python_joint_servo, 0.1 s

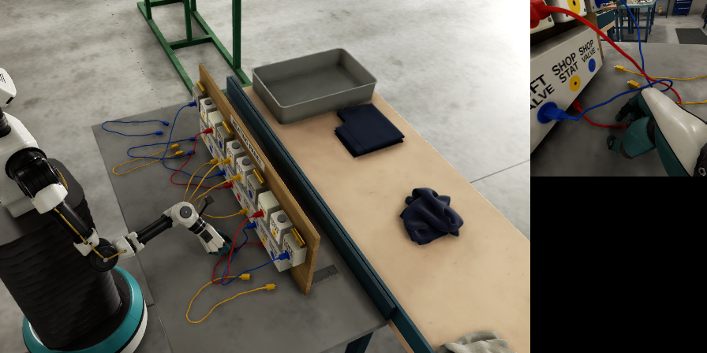R joints 8 29 89 -19 -74 124, 483 -544 26, 62 -18 -76, -27 -96 0, 15, tips 15 26 124, 15 68 125, 6 43 74, -10 40 66, -21 39 59. Torso joints 369. Base. Camera -165 -1383 1506, 48 50 -72, 75 -66 4
arm.servo_j([0.140, 0.512, 1.547, -0.337, -1.283, 2.161])
arm.gripper.move(0.015)
arm.move_thumb(0.015, 0.026, 0.124)
arm.move_index(0.015, 0.068, 0.125)
arm.move_middle(0.006, 0.043, 0.074)
arm.move_ring(-0.010, 0.040, 0.066)
arm.move_little(-0.021, 0.039, 0.059)
torso.move(0.369)
base.move(0.000, 0.000, 0.000)

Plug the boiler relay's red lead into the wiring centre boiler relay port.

arm.servo_j([0.149, 0.512, 1.529, -0.341, -1.269, 2.165])
arm.move_thumb(0.014, 0.026, 0.125)
arm.move_middle(0.006, 0.043, 0.073)
arm.move_ring(-0.010, 0.040, 0.065)
arm.move_little(-0.021, 0.039, 0.060)
